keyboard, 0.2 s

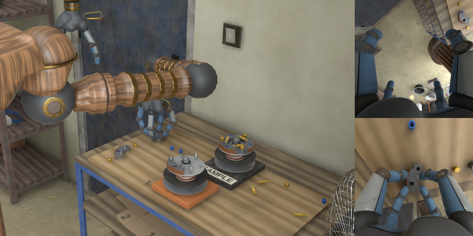R -64 868 1689, 0 100 0, -96 0 27, 49, tips 0 -34 180, 29 1 177, 1 35 179, -31 0 178. L -387 588 1788, 0 100 0, 87 0 -50, 195, tips 0 110 179, 110 0 179, 0 -110 179, -110 0 179. Camera 900, 1 43 90, 100 -2 0

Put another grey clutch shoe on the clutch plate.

R> d3 r18 s9 e1 x15 index 1 -2 1 middle -1 0 0
